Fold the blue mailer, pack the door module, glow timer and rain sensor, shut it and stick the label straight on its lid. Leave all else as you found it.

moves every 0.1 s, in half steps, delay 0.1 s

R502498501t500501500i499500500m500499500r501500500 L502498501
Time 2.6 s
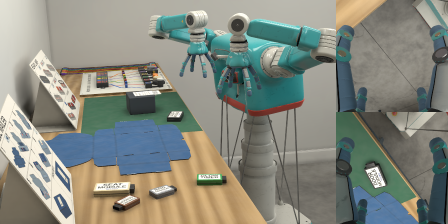C515 R527596776500600499531499405126t500427623i572500623m500572623r428500623e488556837 L556594676500600500469500595126t500573623i573500623m500427623r427500623e624559665

R486510488500494500500t500505500i495500500m500495500r505500500
R464528471500486500500
R442546454500480500500t500504500i496500500m500496500r504500500
R429558445502474501500t500503500i496500500m500496500r504500500
R427562444502472501500t500503500
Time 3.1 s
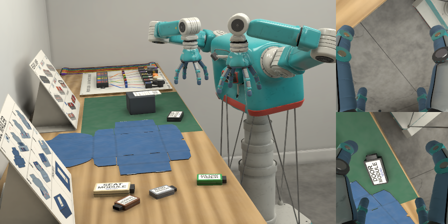C515 R515605767500600500544500410120t500433623i566500624m500566624r434500624e488563834 L556594676501600500469500595126t500573623i573500623m500427623r427500623e624559665

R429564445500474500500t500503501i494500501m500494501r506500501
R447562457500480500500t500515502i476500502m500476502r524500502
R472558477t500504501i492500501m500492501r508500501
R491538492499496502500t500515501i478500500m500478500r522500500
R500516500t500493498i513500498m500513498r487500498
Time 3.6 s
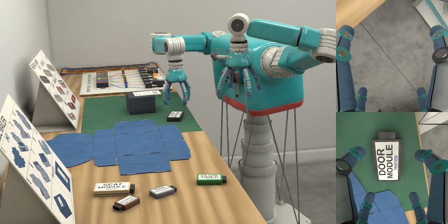C515 R503621758500600500557500418093t500444625i550500625m500550625r450500625e489573829 L556594676501600500469500595126t500573623i573500623m500427623r427500623e624559665

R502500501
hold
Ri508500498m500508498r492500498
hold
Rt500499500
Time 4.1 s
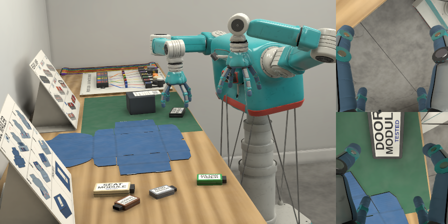C515 R503621758500600500557500418113t500437623i563500624m500563624r437500624e488574829 L556594676501600500469500595126t500573623i573500623m500427623r427500623e624559665

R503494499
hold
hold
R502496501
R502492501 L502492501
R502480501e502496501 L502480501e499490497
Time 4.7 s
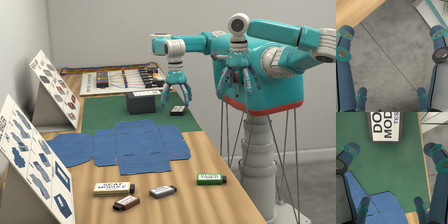C515 R503621758500600500557500418115t500436623i564500623m500564623r436500623e489573829 L556594676501600500469500595126t500573623i573500623m500427623r427500623e624559665

R502464501e504492501 L502464501e499476497
R502452501e506484499 L502452501499500502500e499464497
R502446501e508476498 L503446499e500458500
R502446501e508472498 L503446499e500456500
R502452501e507470500 L503452499e500456500
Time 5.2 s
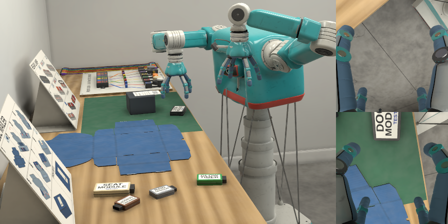C515 R504610758500600500557500418115t500436623i564500623m500564623r436500623e490568828 L556583676500600500469500595126t500573623i573500623m500427623r427500623e624549665

R500454500e507468500 L500454500e502454501
R500458500e506470499 L500456500e502454501
R502458501e506472499 L502456501e502456501
R503458499e506472499 L502458501e502458501
R503458499e506474499 L502458501e500458500
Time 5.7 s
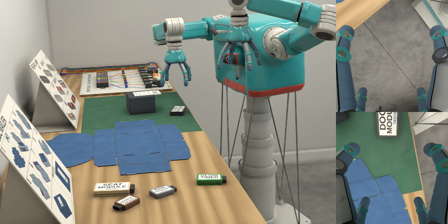C515 R503599758500600500557500418115t500436623i564500623m500564623r436500623e492561828 L556572676500600500469500595126t500573623i573500623m500427623r427500623e624539665

R500466500e506478499 L500466500e500460500
R500478500e506488499 L500476500e501470498
Re503502499 Le499488497
hold
hold
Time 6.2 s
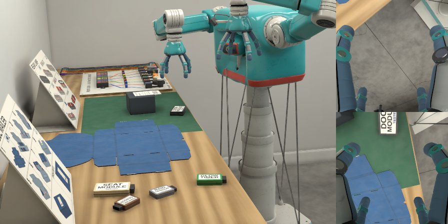C515 R504592758500600500557500418115t500436623i564500623m500564623r436500623e493557828 L556565676500600500469500595126t500573623i573500623m500427623r427500623e624531665

L502496501
hold
B500500499
B499500495
B499500488
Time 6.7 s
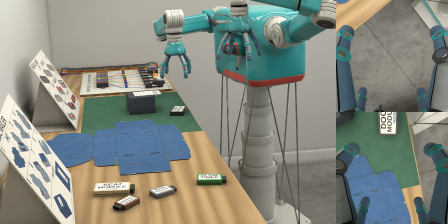C515 R504593758500600500557500418115t500436623i564500623m500564623r436500623e493557828 L556565676500600500469500595126t500573623i573500623m500427623r427500623e624531665

B498500479
R501496503 L502498501 B497499471
B496499465
L499496502 B495498459
B494497452
